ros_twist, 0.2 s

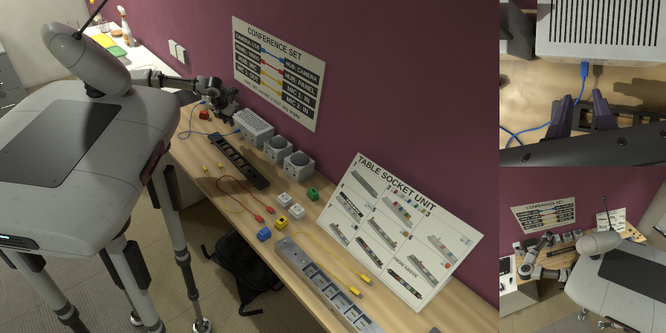R 685 -225 106, 29 -16 -94, -46 -89 1, 28. Base. Camera -548 -526 1007, 72 12 -68, 16 -99 0

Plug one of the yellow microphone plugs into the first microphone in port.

twist: {linear: {x: -0.078, y: 0.030, z: 0.019}, angular: {x: 0.00, y: -0.03, z: 1.00}}
gripper: {position: 0.028}
cmd_vel: {linear: {x: 0.000, y: 0.000}, angular: {z: 0.00}}
